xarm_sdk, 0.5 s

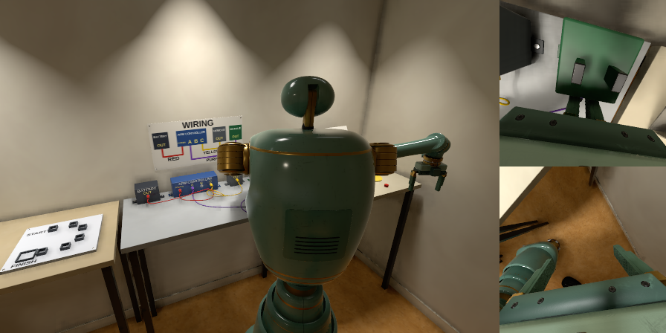R 314 -597 122, 0 0 -100, 0 -100 0, 110. L 623 128 46, 0 0 -100, 41 -91 0, 11. Base. Camera -710 174 646, 93 1 -38, 1 -100 0
right.set_servo_cartesian([314.5, -596.7, 122.0, -180.0, 0.1, 0.0])
right.set_gripper_position(850)
left.set_servo_cartesian([623.2, 128.0, 46.4, 179.9, -0.2, 24.0])
left.set_gripper_position(85)
base.move(0.0, 0.0, 0.0)

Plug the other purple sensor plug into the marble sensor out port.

right.set_servo_cartesian([313.7, -596.7, 122.3, -180.0, 0.0, 0.0])
left.set_servo_cartesian([623.0, 128.7, 45.6, 180.3, -0.3, 24.4])
left.set_gripper_position(217)
base.move(-0.4, -0.1, 0.0)
